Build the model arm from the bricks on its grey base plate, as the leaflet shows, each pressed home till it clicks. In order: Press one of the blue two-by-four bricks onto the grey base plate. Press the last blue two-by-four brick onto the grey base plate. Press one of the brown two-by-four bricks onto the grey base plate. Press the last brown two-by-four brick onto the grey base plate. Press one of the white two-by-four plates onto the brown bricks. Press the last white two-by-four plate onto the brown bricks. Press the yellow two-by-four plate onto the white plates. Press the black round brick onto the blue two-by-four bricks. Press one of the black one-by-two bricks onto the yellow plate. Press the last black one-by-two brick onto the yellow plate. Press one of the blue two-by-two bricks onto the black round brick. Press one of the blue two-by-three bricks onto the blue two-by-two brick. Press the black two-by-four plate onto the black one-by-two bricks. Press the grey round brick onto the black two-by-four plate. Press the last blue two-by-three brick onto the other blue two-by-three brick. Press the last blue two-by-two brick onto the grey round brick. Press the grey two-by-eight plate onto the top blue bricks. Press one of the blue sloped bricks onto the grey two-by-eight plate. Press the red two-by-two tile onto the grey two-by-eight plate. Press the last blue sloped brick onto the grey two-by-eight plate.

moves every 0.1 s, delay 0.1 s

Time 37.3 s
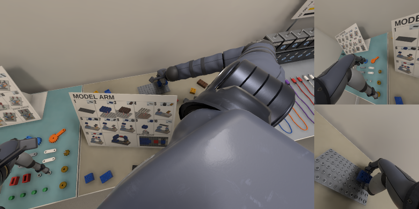C562 R507665376500600501467499594025t515528623i524568625m507568625r490543556l478542551e584576337 L406608261500600500573500431096t515512623i521394624m504394625r487393622l472396602e415618189 E454562

R498500501
R499500502
R499502502
R500503501
hold
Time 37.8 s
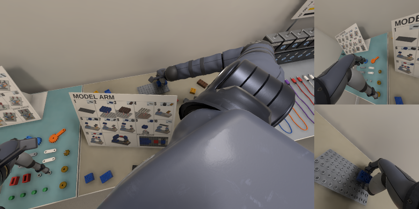C562 R506665376500600501467499594025t514528624i524567625m507568625r490543556l478542551e583577337 L406608261500600500573500431096t515512623i521394624m504394625r487393622l472396602e415618189 E454562

R501503501
R500502502
R500501502
hold
R501500503
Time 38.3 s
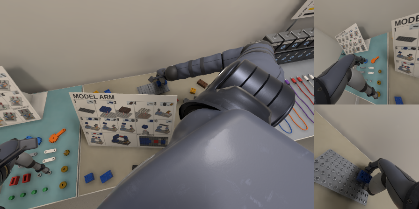C562 R506665376500600501467499594025t514528624i524567625m507568625r490543556l478542551e583577337 L406608261500600500573500431096t515512623i521394624m504394625r487393622l472396602e415618189 E454562

R501500503t506540481
R500502502500501500500
hold
R500503500
hold
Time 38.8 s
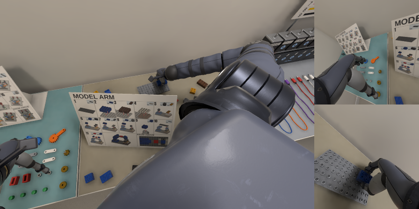C562 R506665377500600501468499595025t514528623i524567625m507568625r490543556l478542551e583577337 L406608261500600500573500431096t515512623i521394624m504394625r487393622l472396602e415618189 E454562

R500502500
R501501500
hold
R502500501
R503501501
R502502500
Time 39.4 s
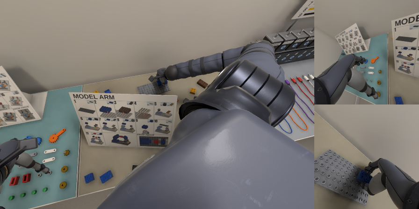C562 R507665377500600501468499595025t514528623i524567625m507568625r490543556l478542551e584576337 L406608261500600500573500431096t515512623i521394624m504394625r487393622l472396602e415618189 E454562

hold
R501503499
R500504500
R501504499
hold
R502502499
hold
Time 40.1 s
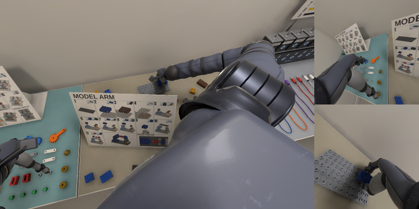C562 R507665377499600501468499595025t515528623i524568625m507568625r490543556l478542551e584576337 L406608261500600500573500431096t515512623i521394624m504394625r487393622l472396602e415618189 E454562

R502502498
R503501498
R502501498
R500501498
R499500498
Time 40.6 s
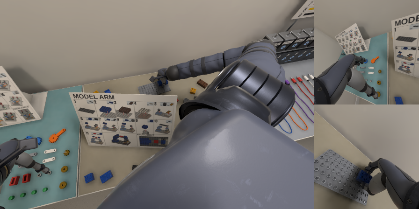C562 R508665377500600501468499595025t515528623i524568625m507568625r490543556l478542551e584576337 L406608261500600500573500431096t515512623i521394624m504394625r487393622l472396602e415618189 E454562

R499501498
R499502499
R499503500
hold
R498503500
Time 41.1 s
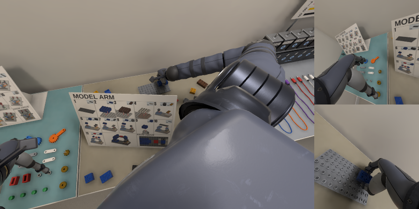C562 R508665377500600501468499595025t515528623i524567625m507568625r490543556l478542551e584576337 L406608261500600500573500431096t515512623i521394624m504394625r487393622l472396602e415618189 E454562

R498502499
hold
R499501499
R498500498
R498500497
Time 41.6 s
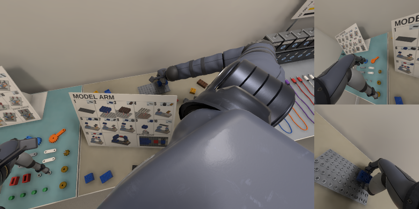C562 R507665376500600501468499595025t514528623i524568625m507568625r490543556l478542551e584576337 L406608261500600500573500431096t515512623i521394624m504394625r487393622l472396602e415618189 E454562

R499502499
hold
R501503501
hold
R501502501
